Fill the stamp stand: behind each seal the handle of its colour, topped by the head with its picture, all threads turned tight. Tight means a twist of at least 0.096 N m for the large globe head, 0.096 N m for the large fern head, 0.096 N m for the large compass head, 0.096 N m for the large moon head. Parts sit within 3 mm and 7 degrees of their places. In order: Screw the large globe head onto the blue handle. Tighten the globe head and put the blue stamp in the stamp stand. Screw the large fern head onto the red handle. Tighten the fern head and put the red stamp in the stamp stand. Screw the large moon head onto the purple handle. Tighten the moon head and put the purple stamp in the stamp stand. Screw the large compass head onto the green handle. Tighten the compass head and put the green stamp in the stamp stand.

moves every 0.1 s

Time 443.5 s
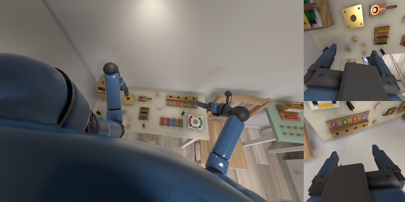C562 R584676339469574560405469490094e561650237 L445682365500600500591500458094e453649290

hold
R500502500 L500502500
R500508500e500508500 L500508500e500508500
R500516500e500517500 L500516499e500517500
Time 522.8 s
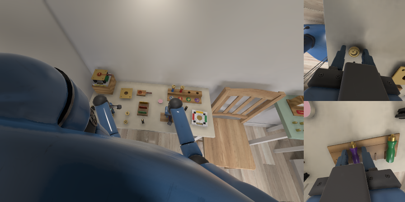C562 R533712332501600507599500488039e548647249 L425713334500600500511500599046e459651261

R500502500 L500502500
hold
R500500499500500500461 L500500500500500500479
hold
hold
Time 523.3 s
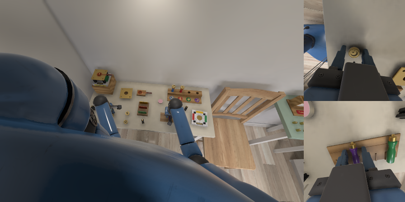C562 R533713332501600507599500488039e548647249 L425714334500600500511500599039e459651261

hold
hold
hold
hold
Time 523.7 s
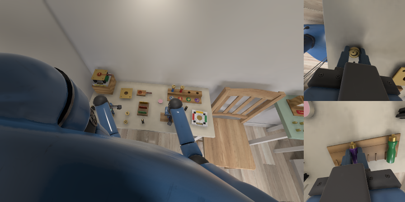C562 R533713332501600507599500488019e548647249 L425714334500600500511500599029e459651261

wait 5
R501500501
hold
hold
hold
R501492500 L500491500
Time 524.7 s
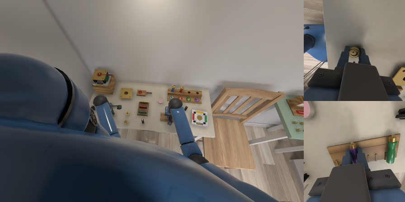C562 R533713332501600507599500488019e548647250 L425714334500600500511500599029e459651261

R500482500500499500500 L501480501500499499500
R497470503501496502500 L506468504501496496500
R492464509502491503500 L514459510503493492500
R485469518505480505500 L527459519505486483500
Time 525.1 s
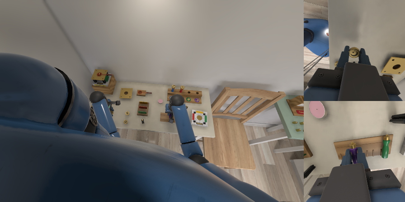C562 R532701334498600509600502495019e548647250 L428700336506600503505497600029e458651262

R478478526508470508500 L539463528507480475500
R475485531510465509500 L546466532505478471500
R475488532513463509500 L548468533502479471500
R476488530515463509500 L549469533498481474500
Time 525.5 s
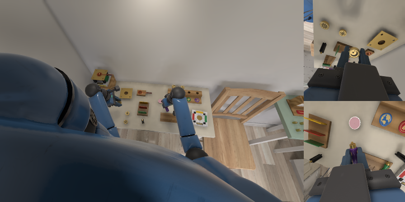C562 R523694345482597517592510539019e547644257 L445687347536592515476493597029e455651268

R477486528517465509500 L550470532494482477500
R475487527520467509500 L549472532488483479500
R473489527523469510500 L547474531483485481500
R471490528526473511500 L546478529479487483500
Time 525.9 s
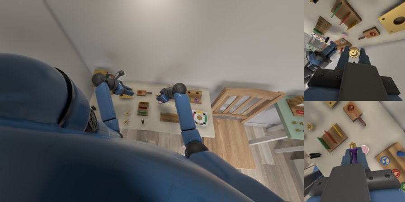C562 R510688359454584528553500585019e547642263 L468673363562577515451522584029e452650280

R471492528527478512500 L544484525478489486500
R475492525526483510500 L540498517484493491500
R480493519522488508500 L535512509491496495500
R486494512516493505500 L525515503
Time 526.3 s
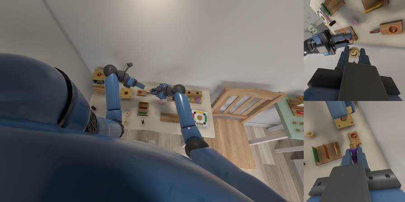C562 R499685370434563541530473591019e547640266 L486671370571570505448549570029e453649290

R492496506510496503500 L515512500
R496498502 L507507500
hold
hold
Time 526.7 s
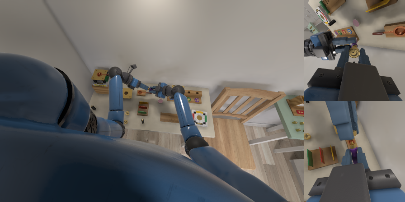C562 R497684372431558544528465590019e547639268 L490675371572570505447549569029e453649289

R500501499
hold
L500500499
hold
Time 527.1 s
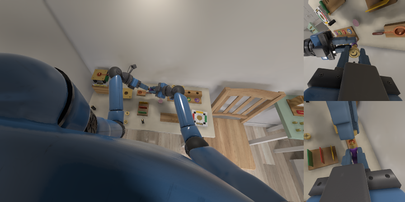C562 R497684372431558544528465590019e547640267 L490675371572570505447549569029e453649289

R499500499
L500500499
hold
hold
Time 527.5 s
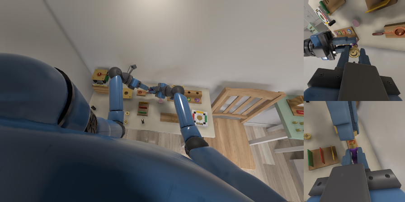C562 R497684372431558544528465590019e547640267 L490675370572570505447549569029e454649289

hold
L500501500
L501503500
L502503500
L503503500
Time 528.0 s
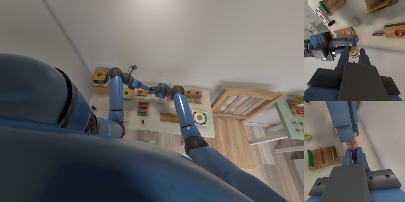C562 R497684372431558544528465590019e547640267 L491676370572570505447549569029e454649289

L503503500
L503502500503503500500
L502501500518517502500
L501501500534532503500
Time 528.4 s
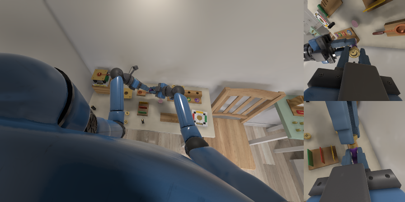C562 R497684372431558544528465590019e547640267 L492677371571570505455540580029e454649289

L501501500541540503500
L501500500542541504500
L501500500542541504500
L501500499542542503500
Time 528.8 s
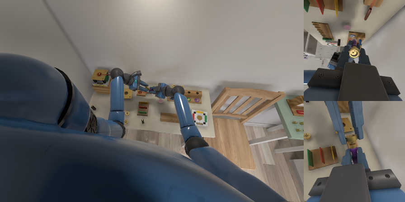C562 R497684372431558544528466590019e547640267 L492677371571570505505488599029e454649289

L501500499542542503500
L501500499542541504500
L501500499542541504500
L501500499542542504500
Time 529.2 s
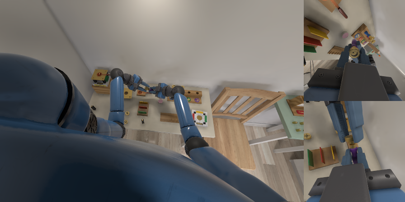C562 R497684372431558544528466590019e547640267 L492677371572570506561433543029e454649288

L501500499542542504500
L500500499542542504500
L500500499542542504500
L500500499542541503500
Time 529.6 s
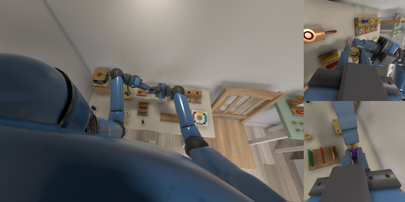C562 R497684371431558544528466590019e547640267 L492677371572569505564437455029e454649289

L500500499542541503500
L499499499542541504500
R500499500 L499499499542541504500
L499499499543541503500
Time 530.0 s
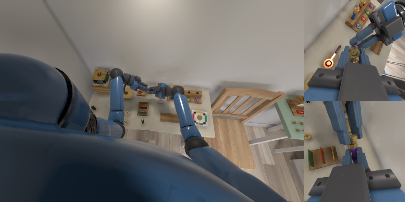C562 R497684371431558543528465590019e547640267 L491677371572569505518488402029e454649289

L499499499542541503500
L499499500542541504500
L498499500542541504500
L498499500539538504500
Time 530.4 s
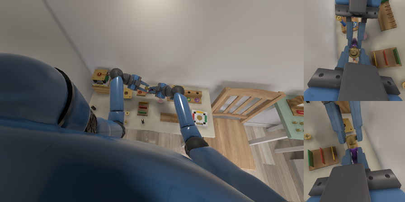C562 R497684372431558544528466590019e547640267 L491677371572569505459549423029e454649289

L498499499525524503500
L499499499509509501500
hold
hold
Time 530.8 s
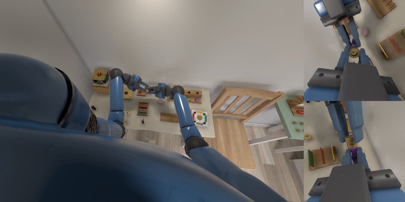C562 R497684371431558543528465590019e547640267 L491677371572569505444563446029e454649289

L498499500499500501510
L498499500499500501508
hold
hold
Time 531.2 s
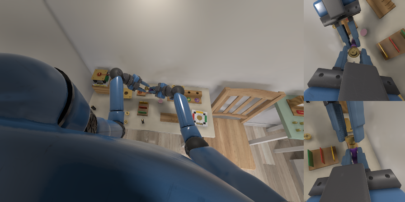C562 R497684372431558544528465590019e547640267 L491677370572569505443562446037e454649289

L500499500497497500500
L501499500482482498500
L501500500466467497500
L500500499459461497500
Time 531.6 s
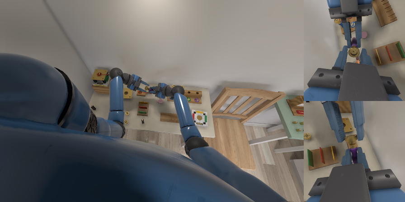C562 R497684372431558544528465590019e547640267 L491677371572569505462545419037e454649289

L500499499458459497500
L500499500458459497500
L500500500458459497500
L501500500457459496500
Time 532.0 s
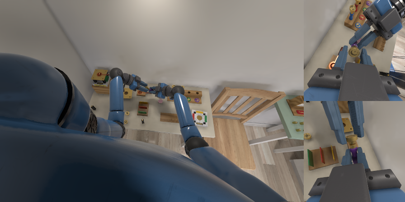C562 R497684372431558544528465590019e547640267 L491677371572570505522484404037e454649289

L501500499457459496500
L500499500458460497500
L500499500458460497500
L500499500458459497500
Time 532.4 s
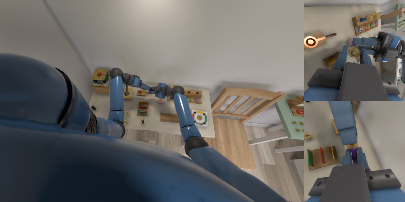C562 R497684372431558544528465590019e547640267 L491677371572569505565435461037e454649289

L500500499458459497500
L500500499458459496500
L500500500457459496500
L500500500457459497500
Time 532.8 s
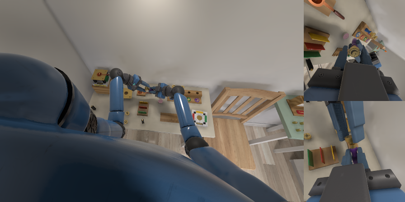C562 R497684372431558544528465590019e547640267 L491677370572569505559435548037e454649289

L500499500458459497500
L500499499458459496500
L500500499458460496500
L500500500458460497500
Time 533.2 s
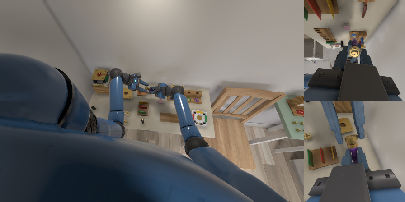C562 R497684372431558544528465590019e547640267 L491677370572569505509484598037e454649288

L500499500457459497500
L500499500457459497500
L500500500461462497488
L500500500476476498500
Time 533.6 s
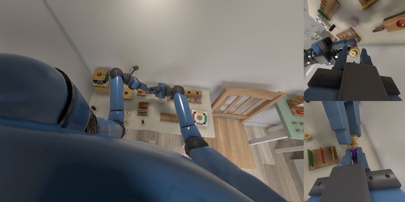C562 R497684372431558544528465590019e547640267 L491677370572569505453544576037e454649289

hold
L500499500499499500500
hold
hold
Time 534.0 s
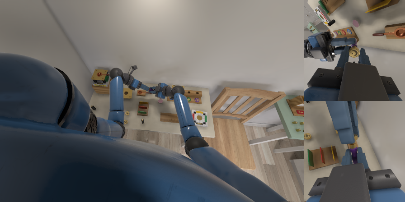C562 R497684372431558544528465590019e547640267 L491677371572569505447550569029e454649289

L500500499503503500500
L500500499518517501500
L500499499534533503500
L500499499541540503500
